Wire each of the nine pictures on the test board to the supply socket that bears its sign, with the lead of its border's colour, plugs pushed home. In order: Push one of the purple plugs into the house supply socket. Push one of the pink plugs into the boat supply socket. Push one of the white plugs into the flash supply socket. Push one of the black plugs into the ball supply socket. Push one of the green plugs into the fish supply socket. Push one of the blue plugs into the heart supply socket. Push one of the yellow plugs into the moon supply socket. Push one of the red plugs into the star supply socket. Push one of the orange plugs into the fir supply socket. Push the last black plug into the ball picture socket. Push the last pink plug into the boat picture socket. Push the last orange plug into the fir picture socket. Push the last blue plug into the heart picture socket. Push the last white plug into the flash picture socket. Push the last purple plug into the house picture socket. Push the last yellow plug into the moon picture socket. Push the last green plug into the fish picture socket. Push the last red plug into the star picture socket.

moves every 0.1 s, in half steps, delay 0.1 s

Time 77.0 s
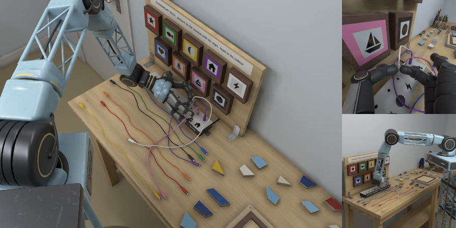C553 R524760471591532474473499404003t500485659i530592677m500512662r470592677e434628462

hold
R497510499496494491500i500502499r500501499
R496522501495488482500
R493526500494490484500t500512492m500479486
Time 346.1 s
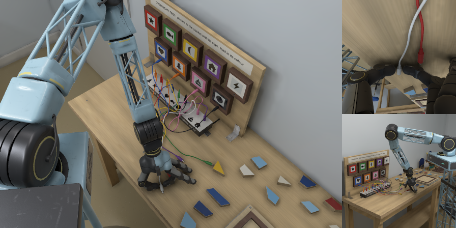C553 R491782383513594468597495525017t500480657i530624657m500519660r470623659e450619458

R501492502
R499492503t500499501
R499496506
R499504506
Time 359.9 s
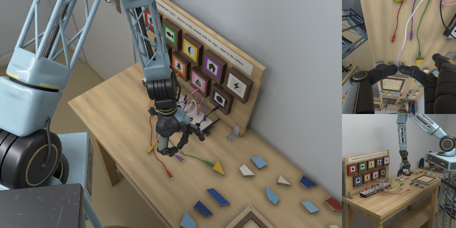C553 R505743398517595475579503562004t500484659i530594676m500511662r470594676e467567430

R454578459499558491500
R454592459499554491500
R457598464500546493500
R466598470498538494500
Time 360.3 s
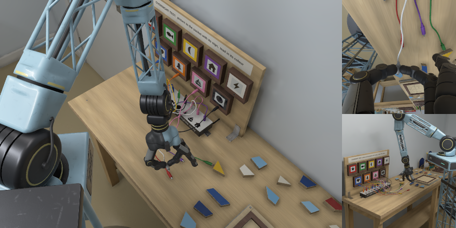C553 R495760389511594469597497524004t500484659i530594676m500511662r470594676e470587441

R476586478499526496500
R484572487501514497500
R491552494500506500500
R499538498500502500500
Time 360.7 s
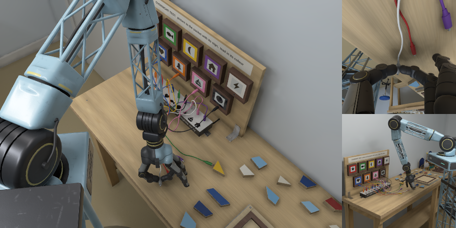C553 R490778385508594466600495508004t500484659i530594676m500511662r470594676e473604446

R500524500
R501522502
R503520501m500468475
hold
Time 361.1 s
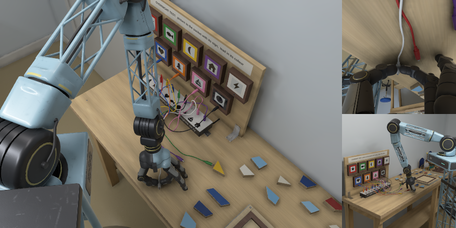C553 R490780385512594468599490507004t500484659i530600673m500511662r470594676e469608450

hold
hold
Ri500495503
hold
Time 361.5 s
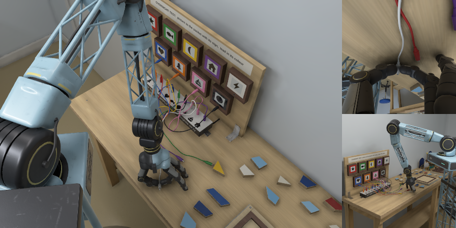C553 R490781385513594468599489508004t500484659i530601673m500511662r470594676e467609450

Rt500516489i500496502m500475482
Rt500506497i500498501m500490495
Rt500499500i500499500m500500501
Rm500501500
Rt500499500
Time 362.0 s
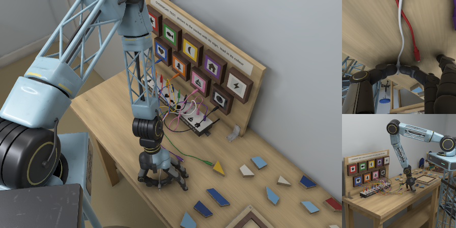C553 R490781385512594468599490508004t500483659i530603671m500511662r470594676e468609450

Rt500498500i500498502m500502500
Rt500496500i500498502m500504500
Rt500494499i500501500m500508499r500510495
Ri500512493r500517491
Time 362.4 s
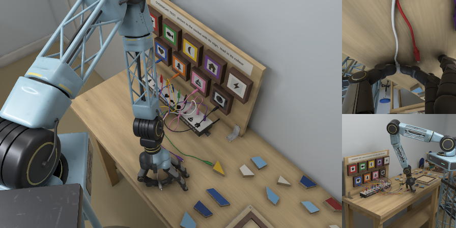C553 R490781385512594468599490508012t500480659i530606670m500515661r470596676e469609450

Rt500498500r500520488
Ri500515489r500516489
Rt500501500i500512490m500500499r500514490
Ri500511491
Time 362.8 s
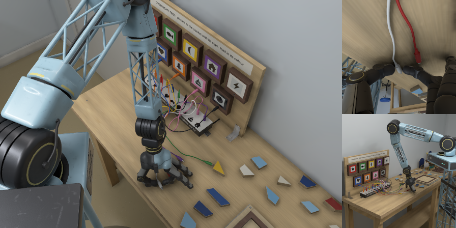C553 R490782385509594467599493508018t500478658i530623658m500519661r470619662e472609448

Ri500502498r500506495
R501498502
R500490500i500498502
R500476500
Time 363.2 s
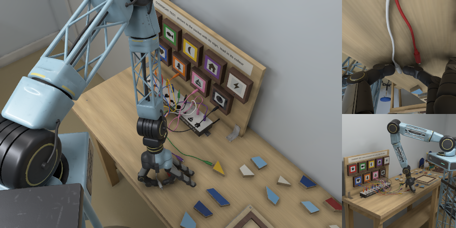C553 R490781385508594466600494508017t500479658i530623658m500519660r470624657e473608447

R500456500
R502442499i500501499
R501446497499500503500
R501460497
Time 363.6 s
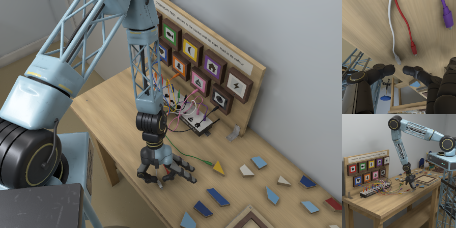C553 R490770385507594467600495508017t500479658i530625657m500519660r470625657e473597444

R501478497
hold
hold
hold
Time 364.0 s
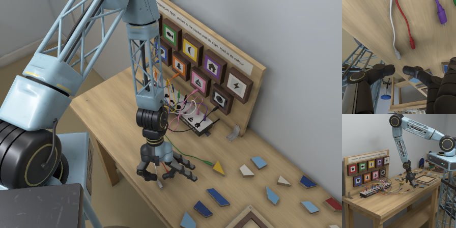C553 R490769385507594466600496508017t500479658i530625657m500519660r470625657e473593442

R498512504500486500500
R494524506502472499500
R489538509502458499500e416568561
R489546509501452497500e391588570
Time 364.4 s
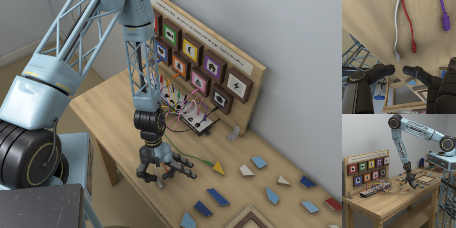C553 R490773386512594469597495525017t500479658i530625657m500519660r470625657e465601449

R491546508499460498500e409582555
R496540505499476498500
R499530503
R499520498
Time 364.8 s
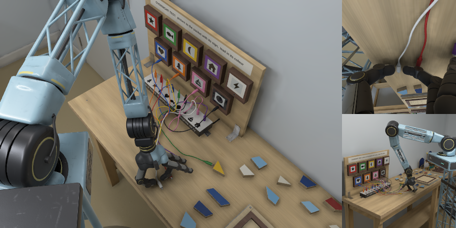C553 R489782387519594471590495543017t500479658i530625657m500519660r470625657e453614457

R497510499i500501499
Ri500499500
hold
Rt500499501
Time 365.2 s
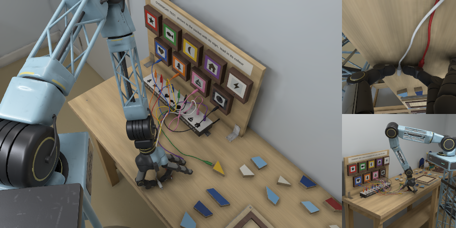C553 R489782387519594471590495543016t500479657i530624657m500519660r470625657e452615457

Ri500501500
Rt500502501m500497500
R501502502t500504501m500495500
R501504502
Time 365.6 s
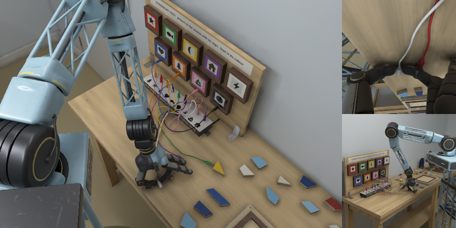C553 R489782387519594471590495543011t500482657i530625657m500516660r470625657e452615457

Rt500504500m500495500
Rt500503501m500495500
Rt500503501m500495500
Rt500499500m500498499
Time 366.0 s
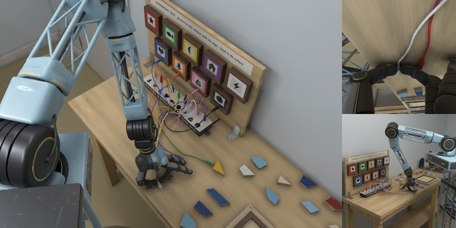C553 R488782387519594471590495543005t500484657i530625657m500512661r470625657e453615457

Rt500501499i500498502m500496497r500496503
Ri500496503r500494505
Rt500503500i500495504m500495498r500493506
Ri500495504r500494505
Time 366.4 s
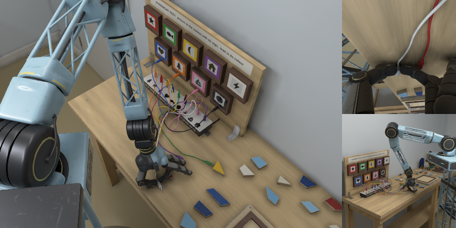C553 R489782387519594471590495543005t500484657i530622659m500512660r470618662e452615457

Rt500503499i500492506r500495504
R500500500
R500492500
R499478498i500494505m500494497r500498501
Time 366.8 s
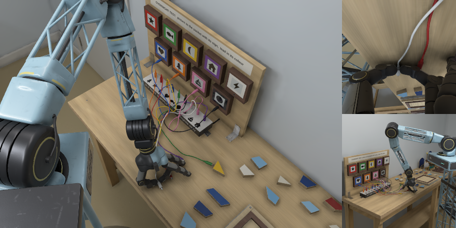C553 R489781387519594472590494543005t500484657i530617663m500512660r470615665e452615457

R501460497
R502458499t500504499i500494504r500496502
Ri500492505r500493505
R500494500t500504498i500492505m500494497r500492505
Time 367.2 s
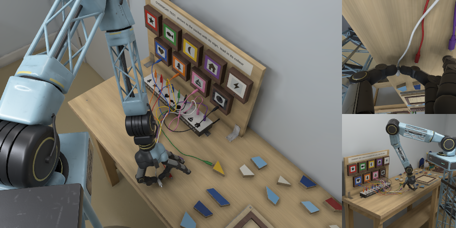C553 R489775387519594471590495543005t500484658i530609668m500511660r470609669e452607455

Ri500492505r500492505
Ri500492505r500492505
R500494500500498500500t500506497i500492504m500490495r500494503
R504484502500496500500t500507496i500496502m500489494r500497501
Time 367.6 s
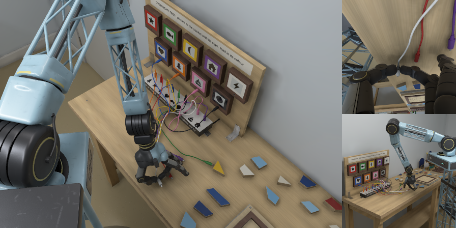C553 R489775387519594471590495543005t500484658i530601673m500511660r470601674e452607455

R509466503501490502500i500499500m500488494
R517442508502486503500t500508495m500487493r500501499
R523422513503478505500t500509495
R531408518503470505500i500501500m500486492r500502500
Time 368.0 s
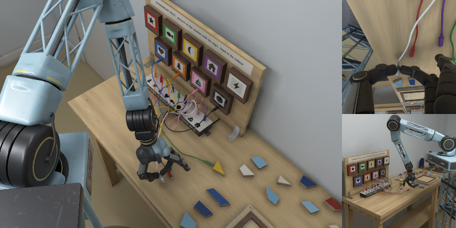C553 R492764389520595475585496552004t500484658i530600674m500511661r470600673e453594451

R537402523503462508500t500510494i500502499r500503499
R544404533503454508500i500503498m500485491r500503499
R550410539503446508500i500504498m500484490r500503498
R553414547504440507500t500511493i500504498m500483490r500503498e504402430
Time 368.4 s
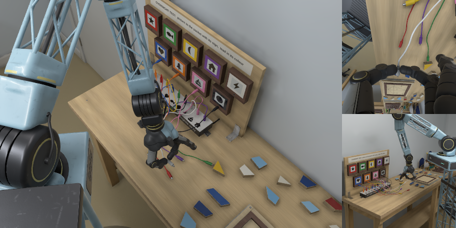C553 R500745395521596484564498577004t500484658i530603672m500511661r470603672e454571438

R555420550503438505500i500503498m500483489r500503498e507412428
R559432552499436503500t500512493m500482489e511426433
R561444553497436499500t500512492m500481488e518442440
R564456556496434498500e521458452
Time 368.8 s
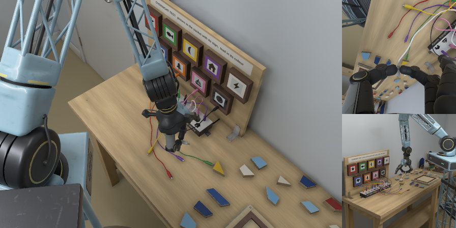C553 R514729408524597496518500598004t500484658i530606670m500511661r470606671e457555424

R564462556496434498500t500513491i500500501m500480487r500499500e522472461
R565468555492434496500e525478465
R565472555488436493500t500514491i500498501m500479486r500499501e527484468
R566476560487438492500e528492474
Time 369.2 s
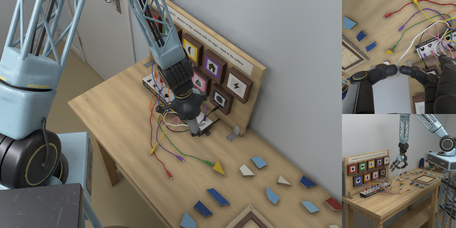C553 R527723419528596502472507596004t500484658i530605671m500511661r470605671e463549415

R565484558487444487500t500515490i500498501m500477485r500498501e538498475
R563492555486452486500e553502467
R561496553486462486500t500516490i500498501m500476484r500498501e557508470
R559500550486468486500e544516487
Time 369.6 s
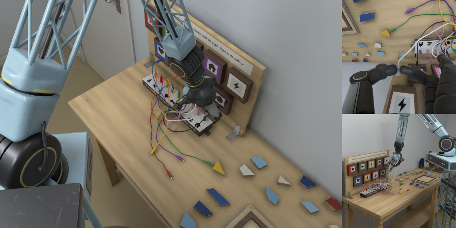C553 R540722430536593502445520581004t500484658i530603672m500511661r470603672e473550410

R560502551486472486500t500517489i500498501m500475483r500498501e527526511
R549504545488478489500t500517488i500498501m500474482e515524519
R534500533493488493500m500473481r500497501
R522500514
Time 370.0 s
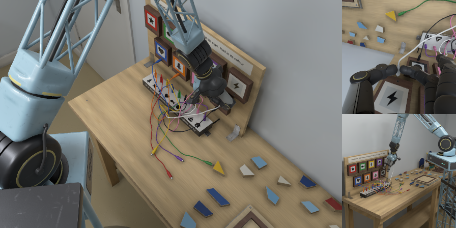C553 R548723437541591500436529571004t500484658i530601673m500512661r470601673e478555411

R510498508501498497500t500516489i500496502m500475483r500496502
Rt500513491i500492504m500480487r500494503
Rt500510493i500492504m500484491r500494503
R500500500i500496502
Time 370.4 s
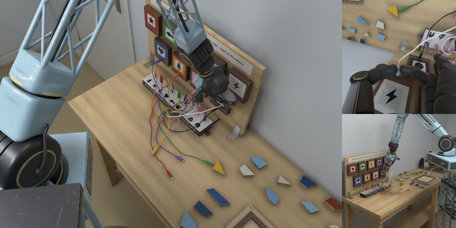C553 R549723438542591500436530571004t500484658i530594676m500512661r470595676e478555412

Rr500499501
hold
R501500502498500501500
R508498504496500505500
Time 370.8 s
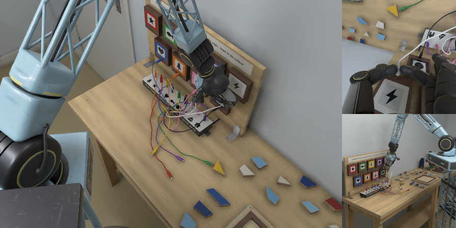C553 R550723439542591500436530571004t500484658i530593677m500512661r470594677e478555412

R509498506492502510500e556502454
R510498508492502513500t500511493i500501499m500483489e559506451
R507500510492502513500i500501500
R508498509496500508500
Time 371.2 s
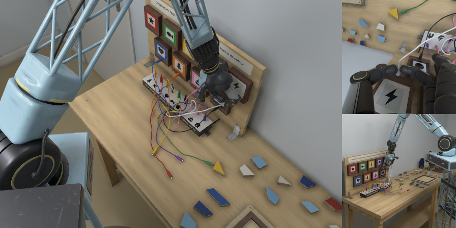C553 R551723440535593494435529570004t500485658i530595676m500512661r470594677e489556403

R510500508t500510493m500484490
R508500504
R503500505
hold
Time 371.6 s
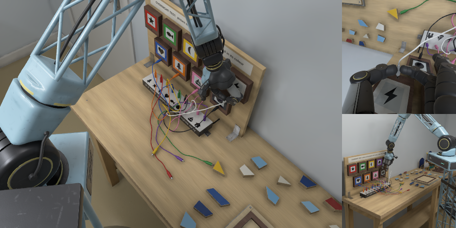C553 R553723441534594494434529570004t500485658i530594677m500512661r470594677e492557402

hold
hold
hold
R501498502
R505498504
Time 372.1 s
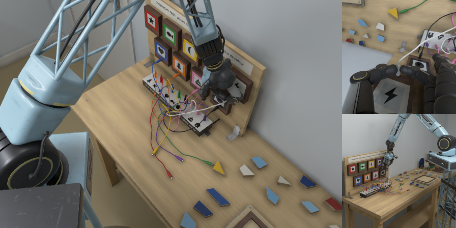C553 R553723441534594494434529570004t500485658i530594677m500512661r470594677e492557402

R506500506
R506500506
R505500504
R505500504m500482489
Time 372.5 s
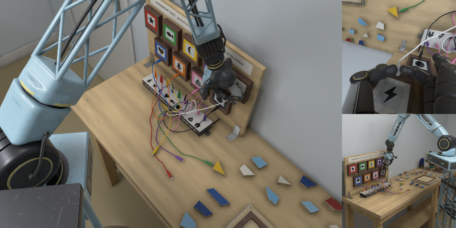C553 R554723442534594494434529569004t500485658i530594677m500512661r470594677e493558401

R505500504t500512492i500500499m500479487r500501499
Rt500514490m500477484
R505498504t500516489m500474481
Rt500518488m500471479
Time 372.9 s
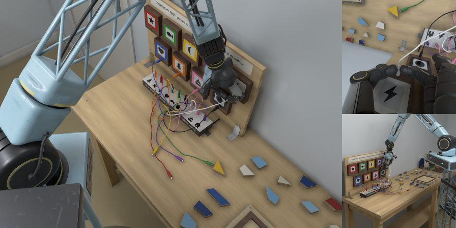C553 R554723442534594494434529569004t500485658i530594676m500512661r470594676e493558401

Rt500520486m500469476
hold
hold
R503500505
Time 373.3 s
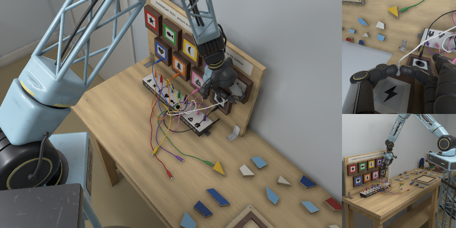C553 R554723442534594494434529569004t500485658i530594676m500512661r470595676e493558401

R502500506500498500500
R503500508
R504500509501496502500
R505500511
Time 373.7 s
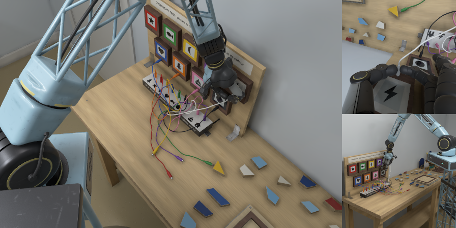C553 R554723442534594493434529569004t500485658i530594676m500512661r470595676e493558401

R506500513
R506500513500498500500
R506500513
R506500513500496500500
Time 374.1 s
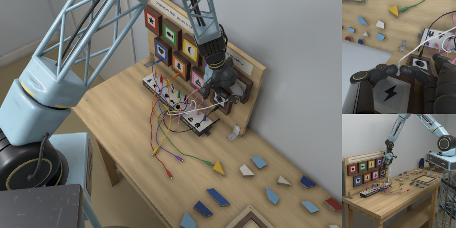C553 R555723443534594494433529568004t500485658i530594676m500512661r470595676e494558401

hold
R504502509
R499502506
hold
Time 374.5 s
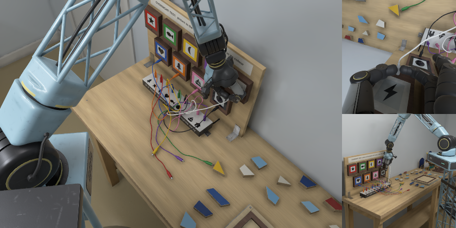C553 R555722443534594494432529567004t500485658i530594676m500512661r470595676e494558401

R499502506
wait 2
R499502503t500511493m500483489
Rt500500501m500499500
R501500502t500499500m500501500
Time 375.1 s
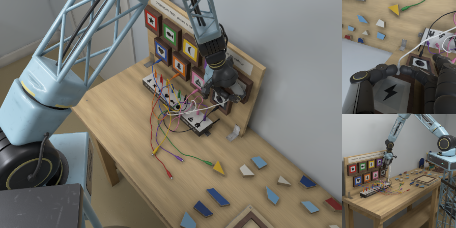C553 R555723443534594494432529567004t500484659i530594676m500512661r470595676e494558401

R501500502t500499500
R498504497502500496500t500498500m500502500
R494508494504498492500t500498500i500502499m500502500r500502499
R491510494508498490500t500495500i500504498m500506500r500504498
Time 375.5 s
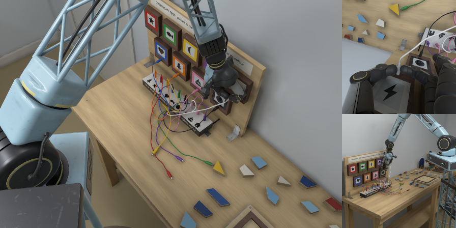C553 R555723443536593496432529567007t500483659i530594676m500513661r470595676e491558403

R489508495506496491500t500493499i500516492m500508499r500514492
R492504496504498495500t500496499i500520489m500506499r500517490
Ri500516490m500503499r500520487
Ri500514490r500515490
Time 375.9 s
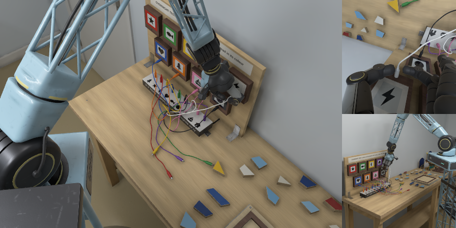C553 R553725442540592500432530567019t500478658i530612667m500520661r470610667e484558410

Ri500510492r500511492
Rt500503501i500507494m500498500r500506495
R499500498501500497500t500505500m500495500
R497500495502500496500t500505500m500495500
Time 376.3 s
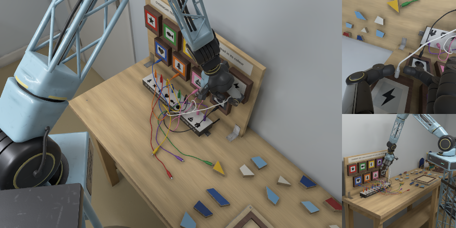C553 R554725442540592500432530567016t500480658i530620661m500519660r470624657e483558411

Rt500504500i500504496m500495500
Rt500503500m500495500
Rt500503500m500495500
Rt500504500m500495500
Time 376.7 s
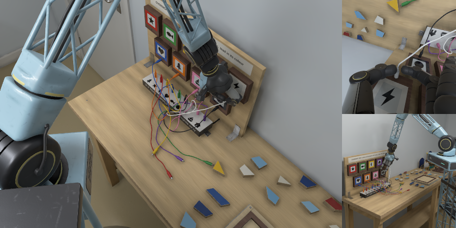C553 R553725441541591501432530567006t500484658i530620661m500512660r470624657e480558413

Rt500504500m500495500
Rt500504500m500495500
R501498502t500500499m500499499
Rt500504497i500504497m500493496r500498502
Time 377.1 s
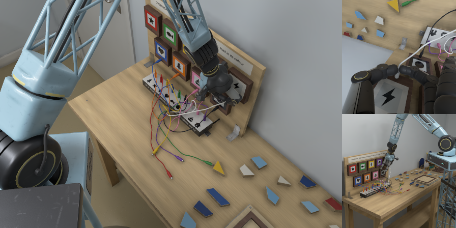C553 R553725441541591500433530567000t500486659i530620661m500510661r470624657e480558413

R501498502t500507496i500499500m500488493r500495505
Rt500509494i500495504m500485491r500493506
Ri500492506r500492506
Ri500492506r500492506
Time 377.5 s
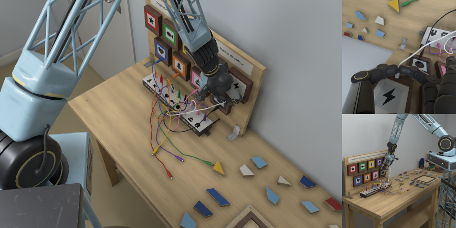C553 R553724441541591500433530567000t500486658i530618663m500508660r470619662e481558413

R502498503t500511493i500492506m500483489r500492506
R503498505t500517489i500492505m500475482r500492505
R504498507t500520486i500493504m500471477r500492505
R506498508t500520486i500495503m500470477r500492505
